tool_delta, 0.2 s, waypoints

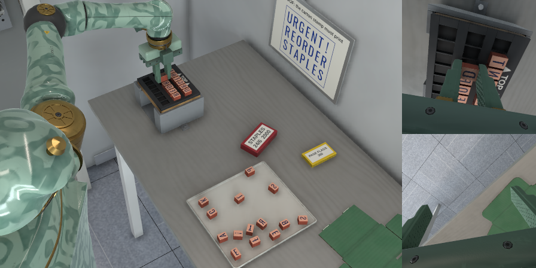R 106 804 144, 0 100 0, 2 0 100, 110. L -106 950 1065, 1 100 0, 85 -1 53, 21. Base. Camera 1066, 0 75 66, 100 0 0

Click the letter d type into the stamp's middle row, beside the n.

R500500500 L500500502500500500479 B500500500
